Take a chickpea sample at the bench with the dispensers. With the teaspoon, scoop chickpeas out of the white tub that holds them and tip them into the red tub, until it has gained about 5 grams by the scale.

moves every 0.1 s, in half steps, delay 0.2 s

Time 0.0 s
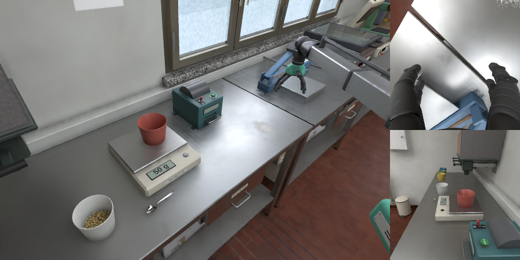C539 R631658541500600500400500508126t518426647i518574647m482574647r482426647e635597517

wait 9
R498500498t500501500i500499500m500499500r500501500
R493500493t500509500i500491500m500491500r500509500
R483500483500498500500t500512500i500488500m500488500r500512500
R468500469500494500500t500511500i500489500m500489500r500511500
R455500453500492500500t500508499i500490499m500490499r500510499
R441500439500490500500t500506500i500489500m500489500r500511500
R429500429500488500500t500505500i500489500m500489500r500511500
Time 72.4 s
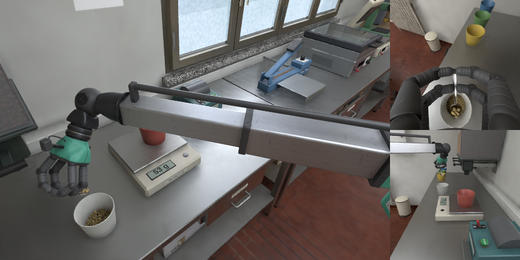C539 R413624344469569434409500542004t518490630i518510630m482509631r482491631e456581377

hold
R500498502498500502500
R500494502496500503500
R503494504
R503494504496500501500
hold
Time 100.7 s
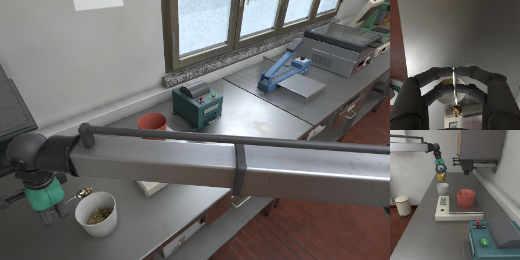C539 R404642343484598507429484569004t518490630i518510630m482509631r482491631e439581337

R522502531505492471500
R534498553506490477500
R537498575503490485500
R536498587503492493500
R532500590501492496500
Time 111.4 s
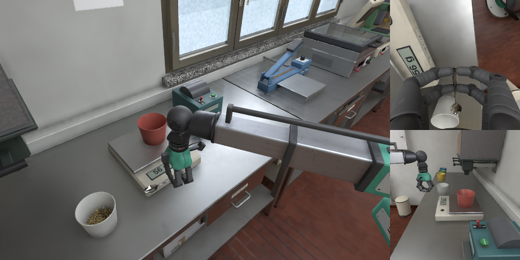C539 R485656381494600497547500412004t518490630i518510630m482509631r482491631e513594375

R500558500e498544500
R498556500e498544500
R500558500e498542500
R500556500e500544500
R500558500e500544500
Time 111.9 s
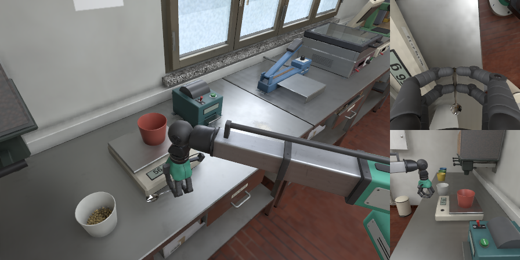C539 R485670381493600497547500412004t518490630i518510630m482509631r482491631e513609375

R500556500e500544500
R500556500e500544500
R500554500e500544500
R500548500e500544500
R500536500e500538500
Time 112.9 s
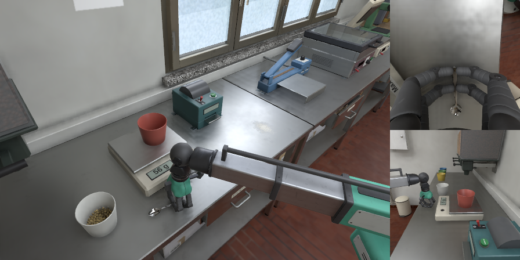C539 R485688381493600496547500412004t518490631i518509630m482509631r482491631e513627375

Rt500501500i500499499m500499500r500501499
Rt500499500i500501500m500501500r500499500
Rt500497500i500503500m500503500r500497500
Rt500495500i500504500m500504500r500496500
Rt500494500i500507500m500508500r500493500
hold
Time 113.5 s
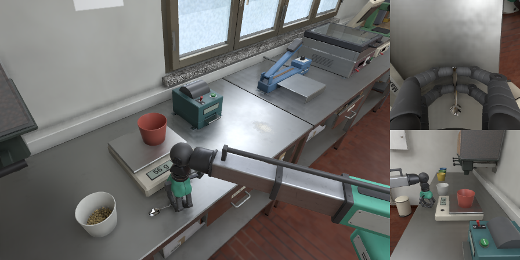C539 R485688381493600496547500412005t518489631i518510630m482509631r482490631e513627375

hold
hold
hold
hold
hold
R500498500
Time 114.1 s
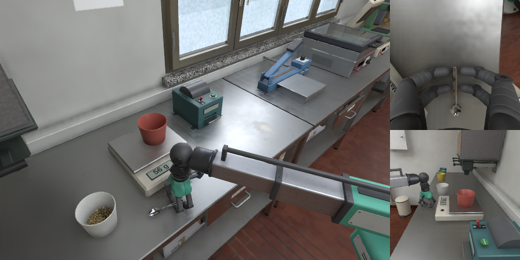C539 R485688381493600496547500412018t518483631i518517630m482517631r482483631e513627375

R500488500e500488500
R500474500e500474500
R500460500e500462500
R500448500e500456500
R500442500e502456500
R500444500e502456500
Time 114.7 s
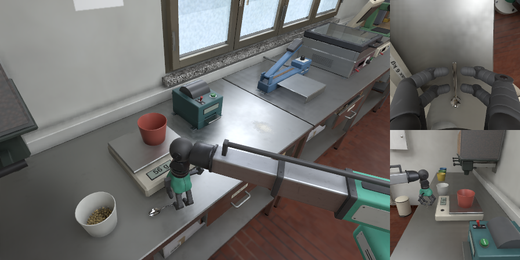C539 R485681381493600496547500412018t518483631i518517630m482517631r482483631e513619375

R500444500e500456500
R500444500e500458500
R500444500e500458500
R500444500e500456500
R500450500e498456500
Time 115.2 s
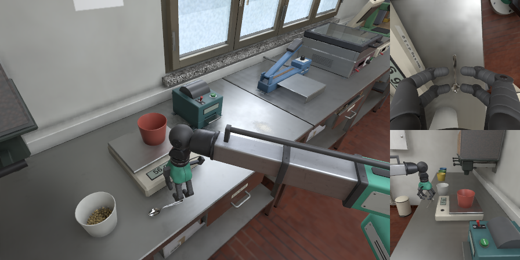C539 R485668381493600496547500412018t518483631i518517630m482517631r482483631e513607375

R500464500e498462498
R500482500e498482498
hold
hold
hold
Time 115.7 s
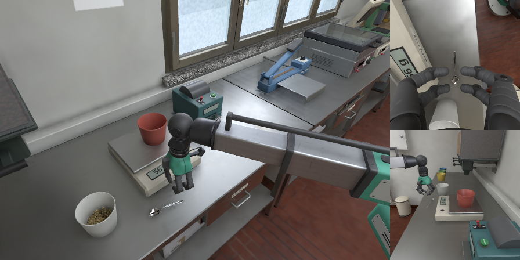C539 R485661381493600496547500412018t518483631i518517630m482517631r482483631e513599375

hold
hold
hold
hold
hold
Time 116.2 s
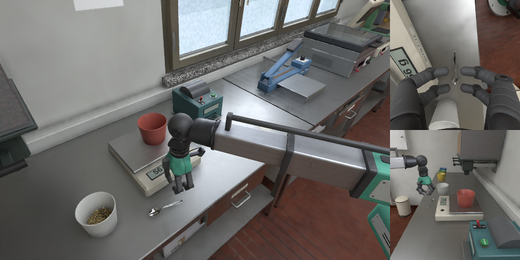C539 R485661381493600496547500412018t518483631i518517630m482517631r482483631e513600375

hold
hold
hold
hold
hold
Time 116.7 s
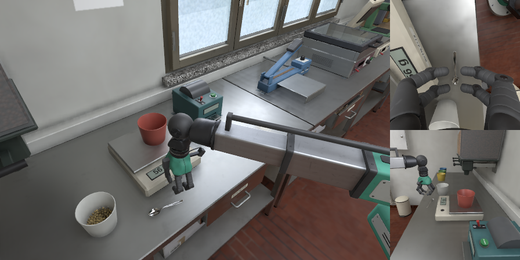C539 R485661381493600496547500412018t518483631i518517630m482517631r482483631e513600375

done
